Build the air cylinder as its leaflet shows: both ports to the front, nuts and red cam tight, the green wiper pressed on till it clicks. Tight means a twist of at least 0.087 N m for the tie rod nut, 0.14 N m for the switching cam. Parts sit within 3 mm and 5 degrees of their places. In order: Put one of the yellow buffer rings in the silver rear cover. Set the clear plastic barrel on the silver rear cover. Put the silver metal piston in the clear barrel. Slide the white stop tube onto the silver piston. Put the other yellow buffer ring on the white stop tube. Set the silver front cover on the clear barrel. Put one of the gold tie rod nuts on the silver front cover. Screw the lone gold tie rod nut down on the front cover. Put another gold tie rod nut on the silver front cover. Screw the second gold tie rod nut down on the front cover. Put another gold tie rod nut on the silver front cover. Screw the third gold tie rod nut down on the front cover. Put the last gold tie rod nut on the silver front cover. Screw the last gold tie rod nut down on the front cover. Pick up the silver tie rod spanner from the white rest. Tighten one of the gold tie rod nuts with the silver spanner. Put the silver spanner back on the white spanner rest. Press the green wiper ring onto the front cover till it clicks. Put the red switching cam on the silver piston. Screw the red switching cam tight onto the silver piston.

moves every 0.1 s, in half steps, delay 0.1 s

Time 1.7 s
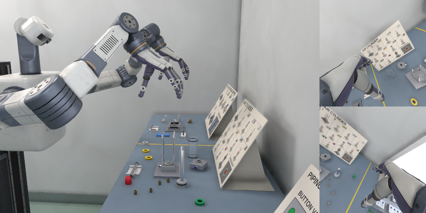C512 R499530471500600500600500491096t515488623i521606624m504606625r487607622l472604602e439525410 L514529575500600500400500509096t515512623i521394624m504394625r487393622l472396602e454532631

hold
R500496500 L500494500
R500482500e500482500 L500482500e500482500
R500464500e500464500 L500466500e500464500
R500448500e500450500 L500450500e500450500
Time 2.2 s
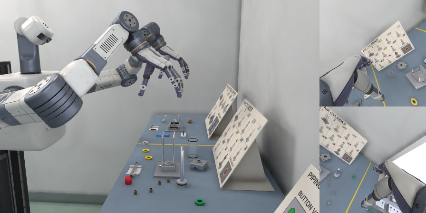C512 R499527470500600500600500491096t515488623i521606624m504606625r487607622l472604602e439521411 L514525575500600500400500509096t515512623i521394624m504394625r487393622l472396602e454529631

R498440501e501446502 L498440501e502446496
R500444500e501446502 L500442500e502446496
R500444500e501446502 L500444500e501446497
R500452500e500452500 L500454500e500452500
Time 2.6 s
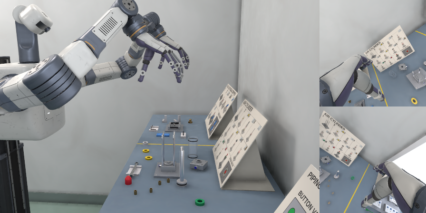C512 R499517471500600500600500491096t515488623i521606624m504606625r487607622l472604602e439514411 L514515575500600500400500509096t515512623i521394624m504394625r487393622l472396602e454521631

R500454500e500454500 L500454500e498454501
R500464500e498460497 L500464500e498460504
Re498474497 L500480500e498474504
hold
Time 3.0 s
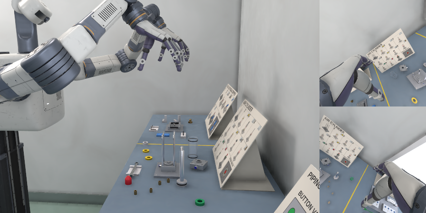C512 R499509471500600500600500491096t515488623i521606624m504606625r487607622l472604602e439504411 L514507575500600500400500509096t515512623i521394624m504394625r487393622l472396602e454511631

hold
hold
hold
hold
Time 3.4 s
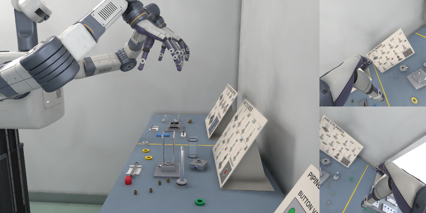C512 R499509471500600500600500491096t515488623i521606624m504606625r487607622l472604602e439504410 L514508575500600500400500509096t515512623i521394624m504394625r487393622l472396602e454511631

B500504500
B500515500
B500531500
B501545500
